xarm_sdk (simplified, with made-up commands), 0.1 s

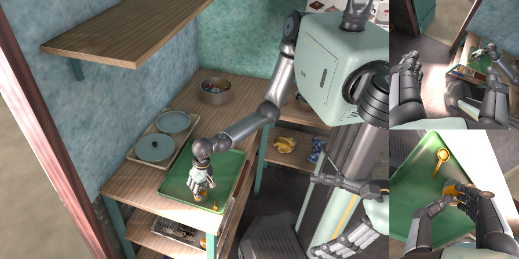R 498 -8 62, 5 2 -100, 92 40 5, 12, tips 0 -16 144, 23 11 146, 0 14 147, -23 13 146. L 332 449 525, 66 -40 -64, -30 -92 27, 126, tips 0 76 145, 23 -74 147, 0 -74 147, -23 -74 147. Base. Camera 609 730 1026, -10 -75 -65, -99 16 -4
right.set_servo_cartesian([498.1, -8.5, 62.2, 177.1, 0.3, 113.3])
right.set_gripper_position(79)
right.move_thumb(0.0, -15.5, 144.4)
right.move_index(23.0, 10.6, 146.4)
right.move_middle(0.0, 14.0, 146.8)
right.move_ring(-23.0, 12.7, 145.8)
left.set_servo_cartesian([331.9, 449.0, 525.3, 156.9, -46.3, -0.9])
left.set_gripper_position(850)
left.move_thumb(0.0, 75.7, 144.9)
left.move_index(23.0, -74.1, 146.5)
left.move_middle(0.0, -74.1, 146.5)
left.move_ring(-23.0, -74.1, 146.5)
base.move(0.0, 0.0, 0.0)

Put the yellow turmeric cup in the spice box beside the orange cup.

right.set_servo_cartesian([498.7, -10.4, 62.4, 177.1, 0.3, 113.3])
right.set_gripper_position(40)
right.move_thumb(0.0, -11.5, 145.4)
right.move_index(23.0, 10.2, 147.3)
right.move_middle(0.0, 10.7, 146.9)
right.move_ring(-23.0, 9.7, 146.8)
left.set_servo_cartesian([331.8, 448.8, 525.4, 156.9, -46.3, -0.9])
base.move(-0.1, -0.1, 0.0)
